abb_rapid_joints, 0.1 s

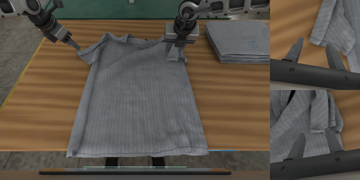R joints 103 28 -123 85 -91 57 63, 559 -166 73, 28 -3 -96, -10 -100 0, 46. L joints 93 45 -112 70 106 -52 -17, 597 282 67, 30 -23 -93, -61 -79 0, 53. Torso joints 382. Base. Head 0 57. Camera 110 0 442, 54 0 -84, 0 -100 0
T_ROB_R: MoveAbsJ [103.5,28.4,-123.1,85.1,-90.8,56.9,63.4], vmax, fine, tool0;
T_ROB_R: g_MoveTo 45.5;
T_ROB_L: MoveAbsJ [93.4,45.0,-111.6,70.0,105.8,-51.8,-17.3], vmax, fine, tool0;
T_ROB_L: g_MoveTo 52.6;
Set_torso [382.5];
Set_base [0.0,0.0,0.0];
Set_head [0.0,57.0];

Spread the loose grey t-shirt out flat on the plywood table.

T_ROB_R: MoveAbsJ [102.4,27.6,-122.9,83.0,-90.2,57.0,62.9], vmax, fine, tool0;
T_ROB_L: MoveAbsJ [91.5,43.8,-109.9,67.0,107.7,-52.8,-23.9], vmax, fine, tool0;
Set_head [0.0,56.9];
